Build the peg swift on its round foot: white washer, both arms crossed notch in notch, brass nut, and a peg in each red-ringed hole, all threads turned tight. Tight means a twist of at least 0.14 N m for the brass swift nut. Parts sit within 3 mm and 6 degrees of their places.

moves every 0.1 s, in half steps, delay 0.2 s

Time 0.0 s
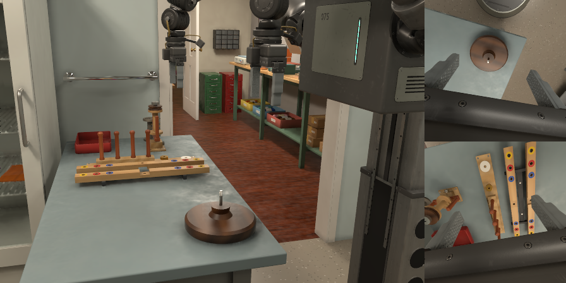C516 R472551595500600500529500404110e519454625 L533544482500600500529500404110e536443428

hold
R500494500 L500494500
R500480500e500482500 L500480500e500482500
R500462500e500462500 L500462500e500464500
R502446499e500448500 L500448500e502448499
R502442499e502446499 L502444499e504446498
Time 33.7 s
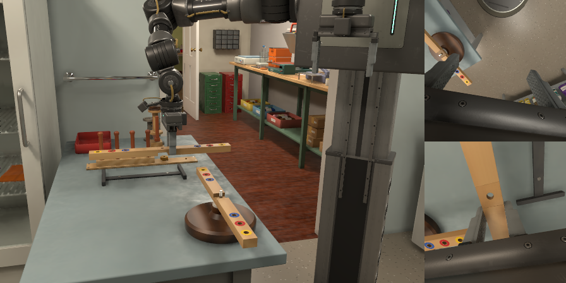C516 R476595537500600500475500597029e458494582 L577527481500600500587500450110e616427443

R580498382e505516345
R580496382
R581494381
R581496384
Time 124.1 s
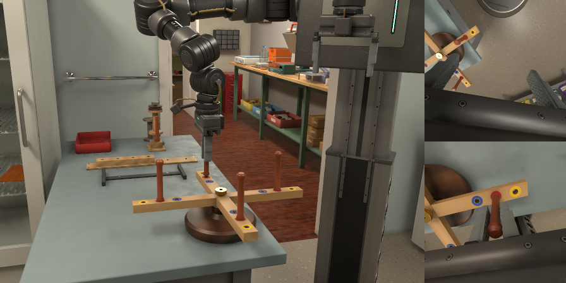C516 R499591513500600500475500597018e459493548 L577527481500600500587500450110e615427443

R500514500
hold
R500500500
hold
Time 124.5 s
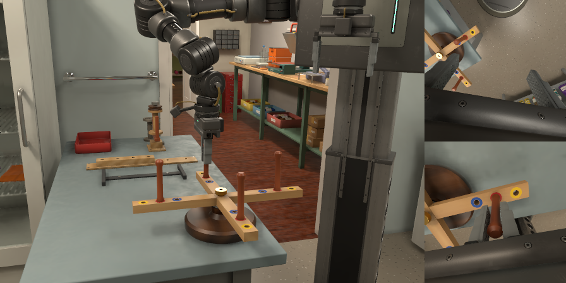C516 R499593513500600499475501597018e459494549 L577527481500600500587500450110e615427443

hold
hold
hold
hold
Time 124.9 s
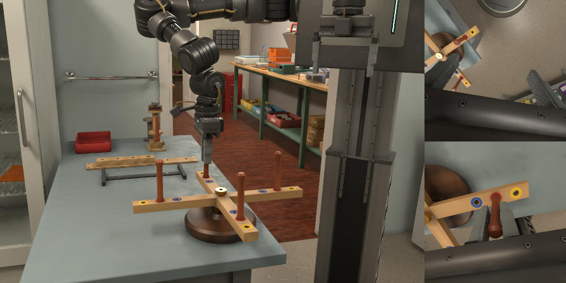C516 R499593513500600500475500597018e459494548 L577528481500600500587500450110e615427443

hold
R502494499
R502488499
R502488499
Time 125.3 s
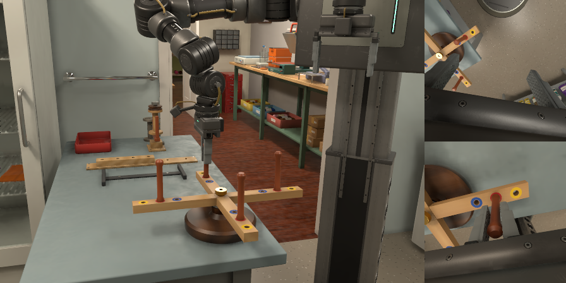C516 R499593513500600500475500597018e459494548 L577527481500600500587500450110e616427443

R500494500500500500518
hold
hold
hold
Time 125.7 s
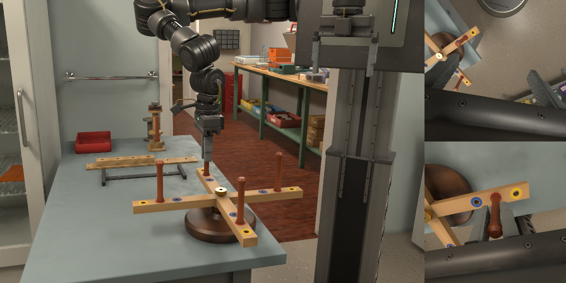C516 R499591513500600500475500597028e459493548 L577527481500600500587500450110e616427443

R500498500
R500484500
R500466500
R502432499
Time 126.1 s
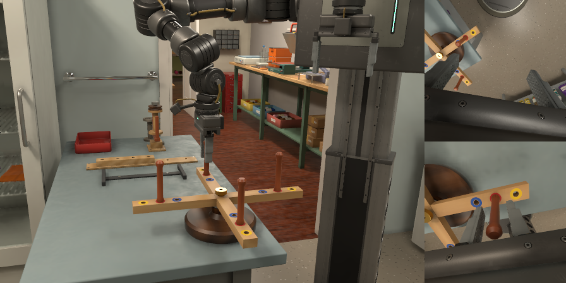C516 R499590513500600500475500597036e459493549 L577527481500600500587500450110e616427443

R500402500502500499540e495432507
R495382494500500500540e500402504
R489382487500500500540e504398507
R483400479500500500536e506406508
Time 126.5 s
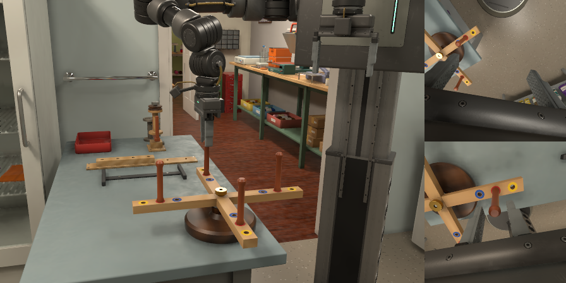C516 R499574512500600500475500597044e458481550 L577527481500600500587500450110e615427442

R477422476e507426510
R478452478
R483472484
R491488491
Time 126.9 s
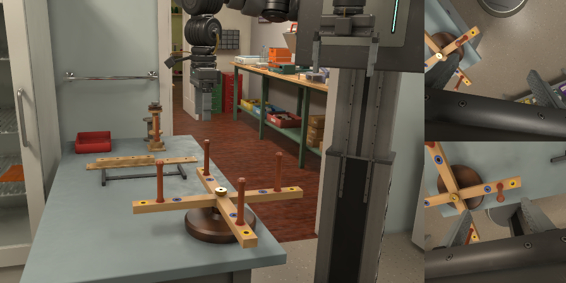C516 R495558508500600499475501597080e459466552 L577527481500600500587500450110e615427442

R496496496
hold
R500500500
hold
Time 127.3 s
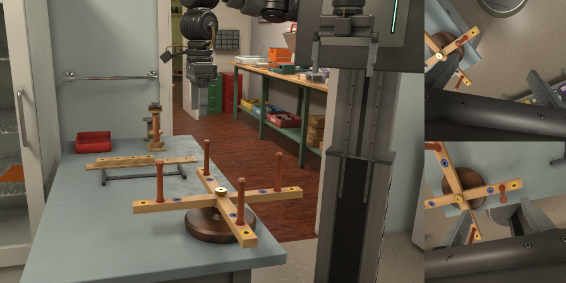C516 R494556507500600500475500597080e460465552 L577527481500600500587500450110e615427443

hold
hold
hold
hold
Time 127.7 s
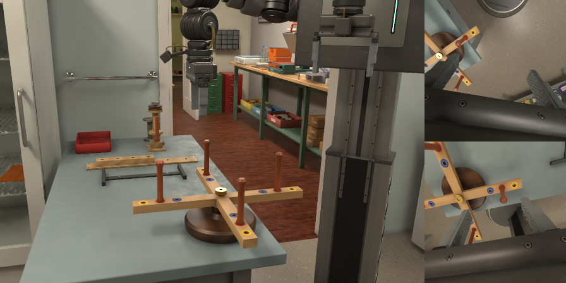C516 R494556507500600500475500597080e460465552 L577527481500600500587500450110e615427443

hold
hold
hold
hold
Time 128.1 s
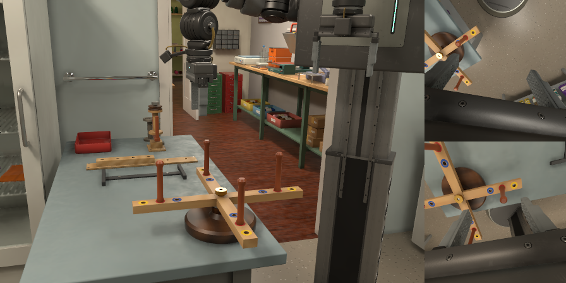C516 R494556507500600500475500597080e460465552 L577527481500600500587500450110e615427443

done
